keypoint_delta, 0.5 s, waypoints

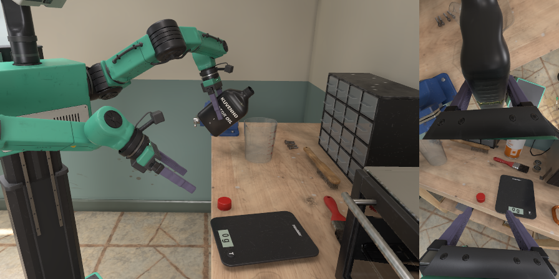R -55 366 679, 71 67 22, 30 0 -96, 80. L 53 333 1128, 33 93 -13, -36 0 -93, 57. Camera 491, 0 36 93, 100 -1 0

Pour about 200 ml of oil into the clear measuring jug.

R499500499501500501501500501 L520479491436516536429516517
